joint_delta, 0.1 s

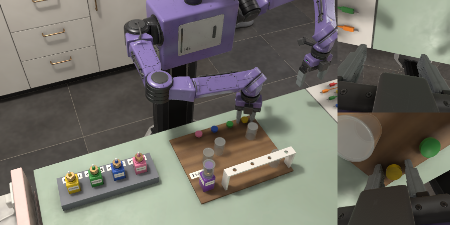R joints 87 12 87 93 -60 -105 147, 440 47 882, 0 0 -100, -54 -84 0, 39. L joints 153 69 31 117 -42 -101 67, 432 339 981, 0 0 -100, 0 -100 0, 94. Torso joints 711. Base. Camera 1214 -629 1971, -62 28 -73, 41 91 0

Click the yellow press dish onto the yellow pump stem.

R500500500499500500500461 B500500500
